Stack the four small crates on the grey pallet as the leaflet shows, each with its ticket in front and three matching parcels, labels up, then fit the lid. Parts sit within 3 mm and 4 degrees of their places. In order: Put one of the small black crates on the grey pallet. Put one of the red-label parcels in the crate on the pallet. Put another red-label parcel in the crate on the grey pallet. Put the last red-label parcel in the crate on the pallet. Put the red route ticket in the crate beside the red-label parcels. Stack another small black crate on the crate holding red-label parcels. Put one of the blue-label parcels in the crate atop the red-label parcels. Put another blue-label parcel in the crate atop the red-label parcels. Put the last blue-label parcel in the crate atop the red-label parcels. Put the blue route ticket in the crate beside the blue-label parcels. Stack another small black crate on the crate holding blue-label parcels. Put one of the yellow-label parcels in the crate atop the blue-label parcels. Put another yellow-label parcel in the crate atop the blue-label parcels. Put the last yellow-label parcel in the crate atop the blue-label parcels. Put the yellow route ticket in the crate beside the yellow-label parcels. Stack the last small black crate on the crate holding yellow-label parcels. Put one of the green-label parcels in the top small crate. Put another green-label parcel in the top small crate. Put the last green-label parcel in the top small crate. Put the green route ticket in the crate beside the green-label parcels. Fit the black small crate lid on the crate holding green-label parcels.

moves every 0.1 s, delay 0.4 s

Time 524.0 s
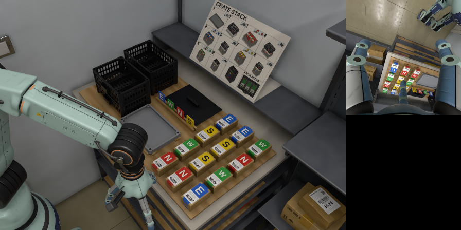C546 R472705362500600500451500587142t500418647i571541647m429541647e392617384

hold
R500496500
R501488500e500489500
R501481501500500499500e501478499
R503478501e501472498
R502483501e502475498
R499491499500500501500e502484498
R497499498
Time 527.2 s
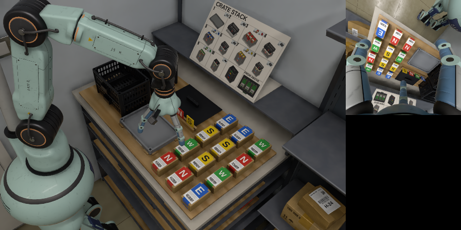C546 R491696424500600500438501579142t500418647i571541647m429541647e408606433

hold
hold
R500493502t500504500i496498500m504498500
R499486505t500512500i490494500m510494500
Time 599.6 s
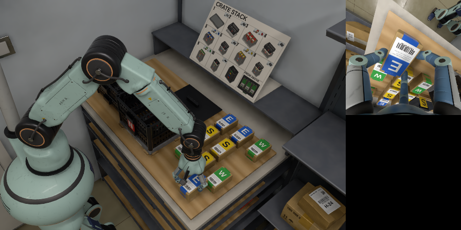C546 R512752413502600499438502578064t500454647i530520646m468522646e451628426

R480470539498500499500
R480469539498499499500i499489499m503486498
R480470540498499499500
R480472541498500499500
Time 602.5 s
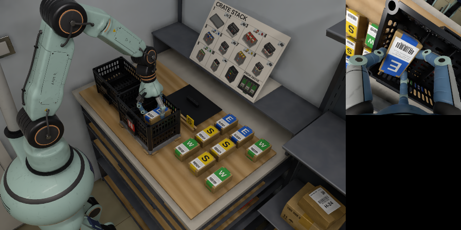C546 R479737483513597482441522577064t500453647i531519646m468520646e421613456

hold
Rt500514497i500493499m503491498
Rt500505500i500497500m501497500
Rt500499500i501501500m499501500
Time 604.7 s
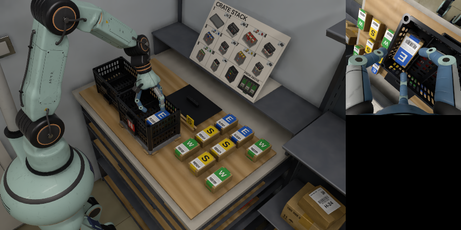C546 R479725481526591468443541571077t500452647i540523647m460524647e416612456

hold
hold
hold
B500498500
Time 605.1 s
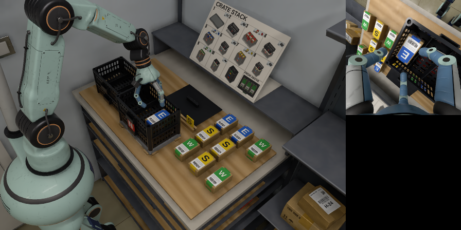C546 R479720481526591468443541571077t500453647i541523647m460524647e413610453

B500493500
B500488500
B500483500
B500479500
B500476500
B500472499
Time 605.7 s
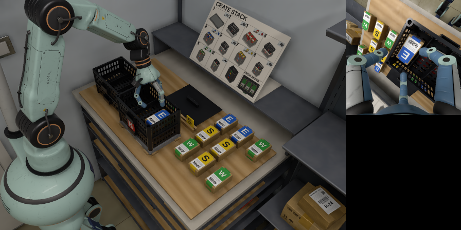C546 R480720480526591468443541571077t500453646i541523647m460524647e414610452

B499469499
B499466500
B500464500
B500464500
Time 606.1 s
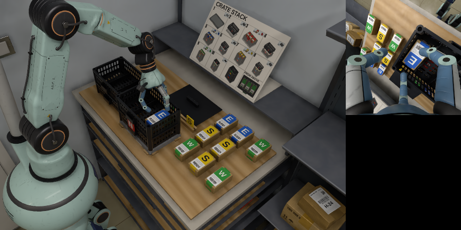C546 R485720473526591468443541571077t500453646i541523647m460524647e419610445

B500463499
B500462499
B500463500
B499464500
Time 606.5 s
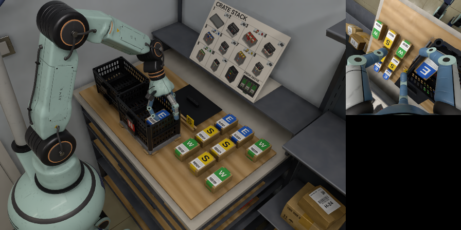C546 R494720462526591468443541571077t500453646i541523647m460524647e428610434

B499466500
B500470500
B500472500
B500475499
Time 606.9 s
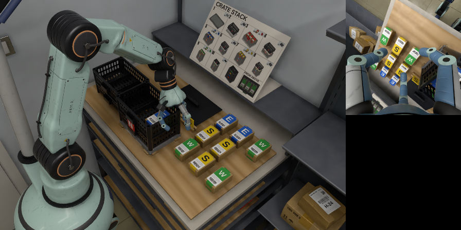C546 R504720449526591468443541571077t500453646i541523647m460524647e438610421

B500480499
B500484500
B500488500
B500493500
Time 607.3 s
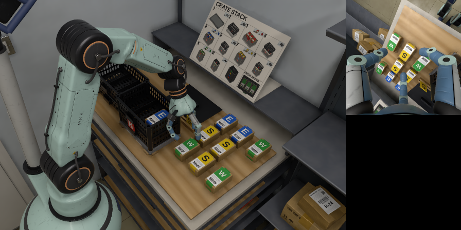C546 R513720438526591468443541571077t500453646i541523647m460524647e446610410

hold
hold
R500493502t500498500i502501500m497501500
R503486503501500501500t500495500i505503500m495502500
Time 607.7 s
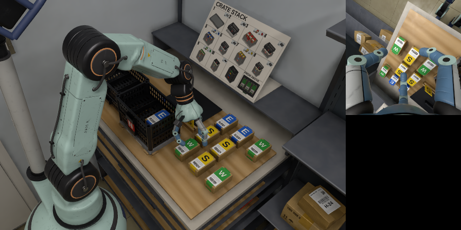C546 R517720432525591468443541571077t500453646i541523647m460524647e451610404

R511480509502500502500
R519478517503500503500i503502500
R525488524505500504500
R529503527506500504500
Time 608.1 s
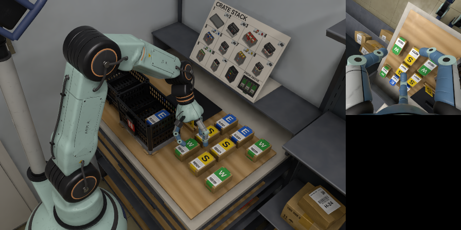C546 R518719432526591468443541571078t500453646i541523647m460524647e451610404

R532517529506500504500
R533526530506500504500
R533531530506500504500
R533532530507499504500
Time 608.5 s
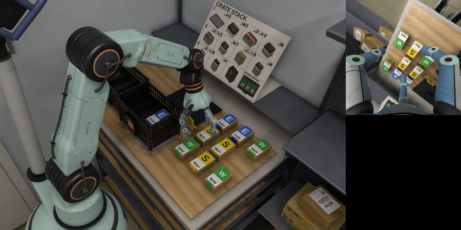C546 R525711438522594472442535573087t500449646i545526647m455526647e454611405

R533532530507499504500
R532531530507500504500
R532531530507500504500
R532531530506500504500
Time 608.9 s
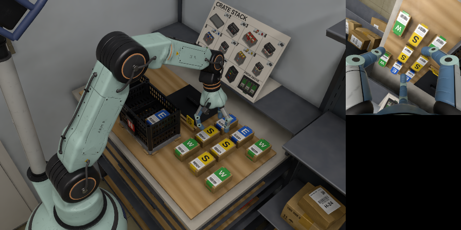C546 R538721451515597480440525576087t500448646i545526647m455526647e468621415

R532534529506500504500
R531535528507500504500
R527534525506500503500
R522533521505500502500
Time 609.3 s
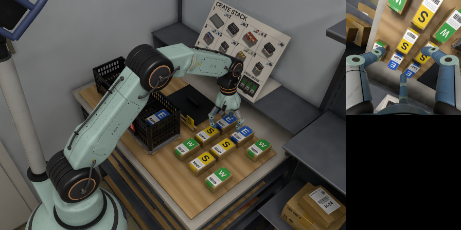C546 R552734464508599489438514577087t500448646i545526647m455526647e483637424

R514527513504500501500
R507518506
R502509502501500500500
hold
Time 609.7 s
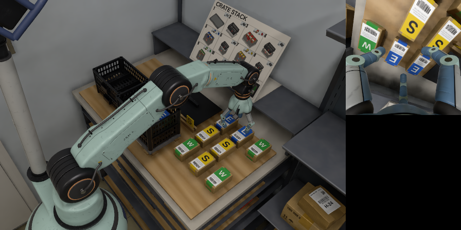C546 R565749476501600496438504578087t500448646i545526647m455526647e496660431

hold
hold
hold
R502504498
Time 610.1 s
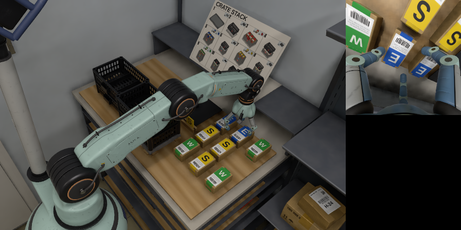C546 R569757480500600500438500578087t500448646i545526647m455526647e499672433

R503509497
R503516498
R502518499
R501515500
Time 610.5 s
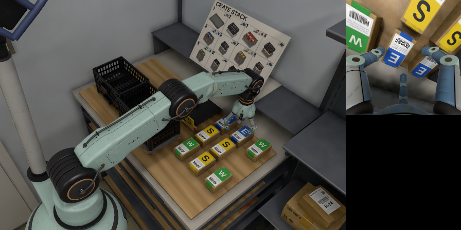C546 R569757480500600500438500578087t500448646i545526647m455526647e499672433

R501510500
hold
R500501500
hold
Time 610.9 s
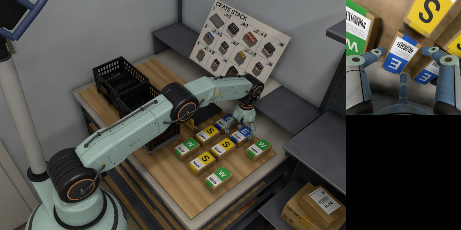C546 R570764479500600500438500578087t500448646i545526647m455526647e501676433

hold
Rt500506500i495497500m505497500
Rt500512500i490494500m510494500
Rt500512500i490494500m510494500
Rt500499500i490494500m510494500
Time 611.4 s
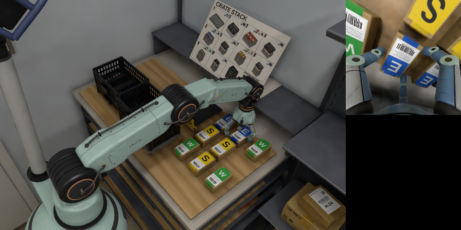C546 R570766479500600500438500578087t500448646i545526647m455526647e501677433

Rt500504499i497497499m503497499
Rt500510498i493493498m507493498
R500499500t500517497i491492497m509492497
R500493500i491491497m509491497
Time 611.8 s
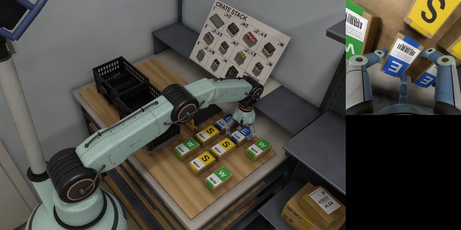C546 R570766479500600500438500578073t500455647i538523647m462523647e501677433

R499484500t500518497i490489497m510489497
R495472501t500516497i493489497m509488497
R488464502i494489498m508487497
R476463506501500501500
R465468509502500502500i495489498m506487497
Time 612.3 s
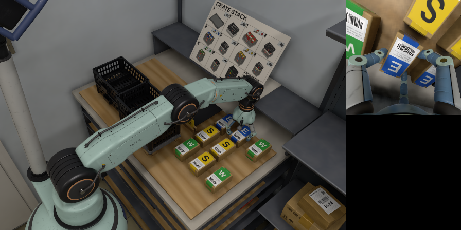C546 R570765479500600500438500578066t500455646i533521646m467522646e501677433

R457471510502500502500
R454471511502500502500i496488498m505487497
R452471512502500503500
R454472511502500503500
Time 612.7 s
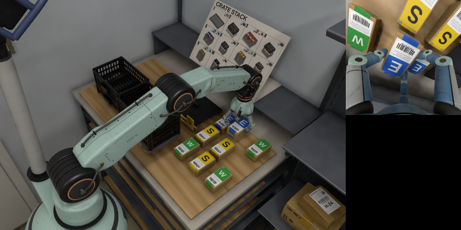C546 R564751481500600501438499578065t500454646i531521646m468521646e496663432

R453471512502500503500i497489498m504487498
R453471512502500502500
R453472512502499502500i498488498m503487498
R453472512502499503500
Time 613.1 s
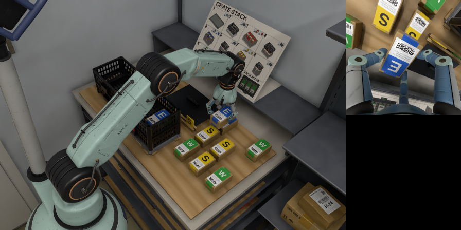C546 R545739485497600504438495578065t500454646i532520646m468521646e485644431

R454476511502500503500
R454479511502500503500
R452482512502500503500
R450485513503500503500
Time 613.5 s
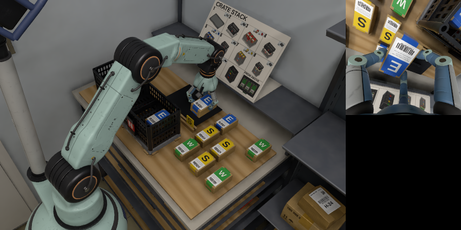C546 R525726491495600508438491578065t500454646i532520646m467520646e472631428

R447485514503500503500
R448485513502500503500
R448486513502499503500
R449489513503499503500
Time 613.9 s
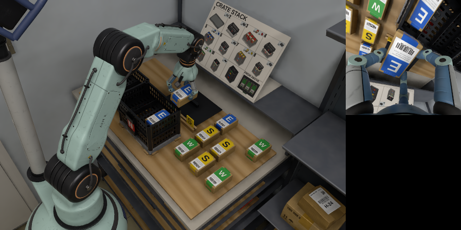C546 R505717495492599511438486578065t500453646i532519646m467520646e461622424

R451494513503500502500
R455500511502500502500
R464514509502500502500
R474528507
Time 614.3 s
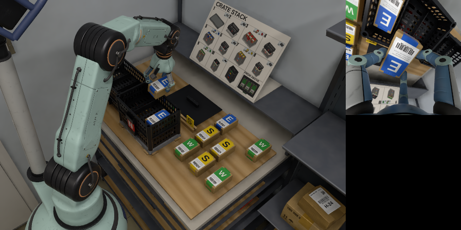C546 R482711501488598515439481577065t500453646i532519646m467520646e451616421

R485539504
R495543502500500501500
R500534500
R501521500
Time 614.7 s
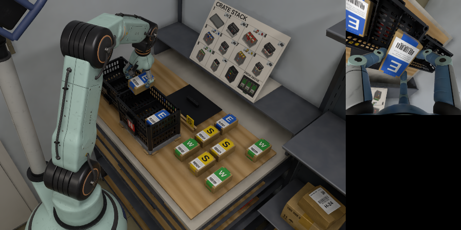C546 R463712506486597518439477576065t500453646i532519646m467520646e444614420

R500510499
hold
R500500500
hold
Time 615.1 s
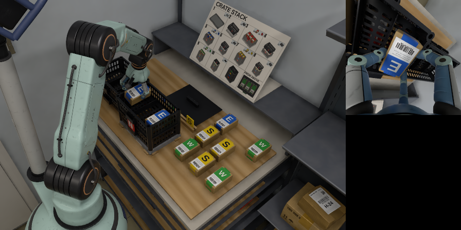C546 R459728508485597518439476576065t500453647i532519646m467520646e446618427

hold
R501504502500501500500
R501509503
R501514503499501500500
R500517501
R500513500
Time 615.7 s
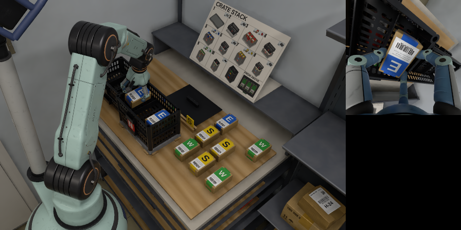C546 R459731507485597518439476576065t500453646i532519646m467520646e446619428

R500508499
R500503500
R500501500
Ri499489499m504488498
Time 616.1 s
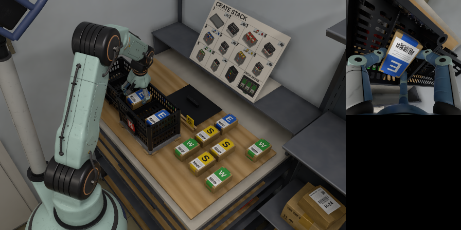C546 R459736508485597518440477577065t500453646i532519646m467520646e447622432

hold
Rt500514498i499492499m503491499
Rt500505500i499497500m501497500
Rt500499500i501500500m499500500
Rt500497500i503501500m497501500
Rt500497500i503501500m497501500
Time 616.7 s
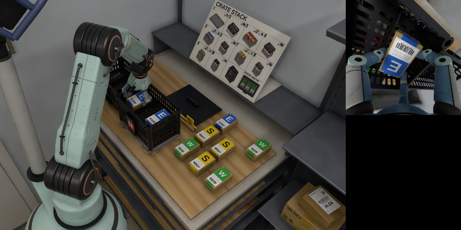C546 R459739508485597518440477577066t500453647i532520646m467520646e448622433

hold
Ri502500500m498500500
hold
R500499500501500501500
R499496500506499505500
R499492500511499508500
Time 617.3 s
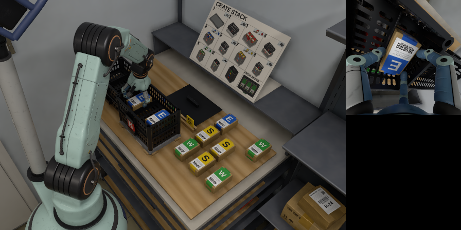C546 R459739508485597518440477577072t500449647i535521646m465522646e448622433

R500491499512499508500
R500491499511500508500
R500489500507500505500
R500484500
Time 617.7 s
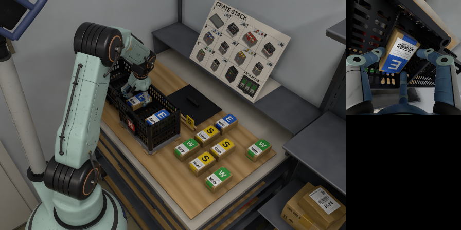C546 R459737508481595523441470575073t500449647i535521646m464522646e448622432

R500471500
R502459500t500501500i503502500m497502500
R509457499499500499500t500504500i504503500m496502500
R518464498497500499500i504502500
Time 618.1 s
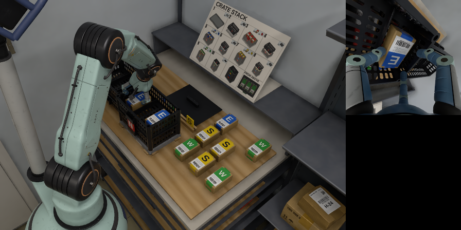C546 R458733508473590535444456570073t500449647i535521646m464522646e450619427

R529478497496500498500
R538493497496500497500i502501501
R544508496495500496500
R547518496495500496500
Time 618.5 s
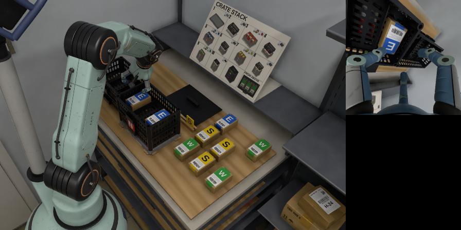C546 R461716508474590534444457570076t500451647i538523646m461523646e447614419

R549522496495500495500
R549523496495500495500
R548523495495500495500
R548523496495500495500
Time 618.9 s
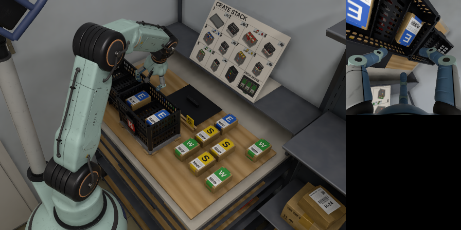C546 R478715506478593528442464573077t500453647i541524647m460523646e452616421

R549523496495500495500
R549524496494500495500
R549524496495501495500
R548523496495501495500
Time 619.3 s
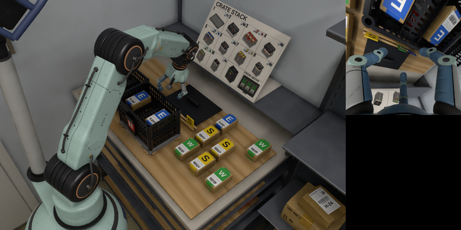C546 R500725504483596521440473575077t500453647i541524647m460523646e462625427

R548523495495500495500
R550524496495500495500
R550524496495500495500
R548524496495500495500
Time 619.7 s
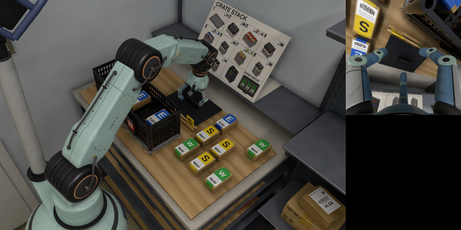C546 R521735502489599513439483577077t500453647i541524647m460523646e473636434

R541526497496500495500
R533528498497500496500
R520524499498500497500
R509518500
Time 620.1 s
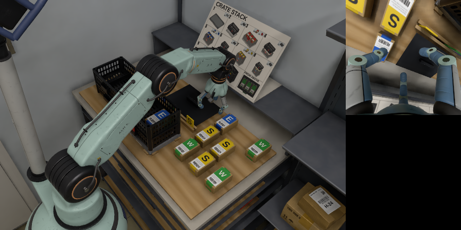C546 R543745499495600505438493578077t500453647i541524647m460523646e485653438

R503509501
hold
hold
hold
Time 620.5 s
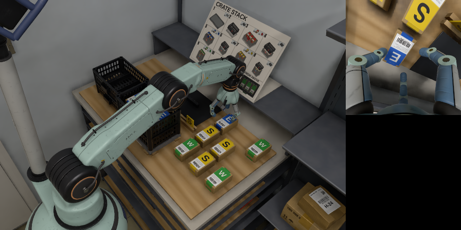C546 R555756498499600500437499578077t500453647i541524647m460523646e492671441

hold
R499504499t500495500i504502500m495503501
R500509498499501500500
R500514499
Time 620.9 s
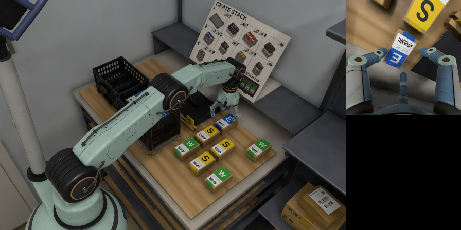C546 R555757498500600501437500578077t500453647i541524647m460523646e493673442

R500517500m498501500
R500515500
R500510500
hold
hold
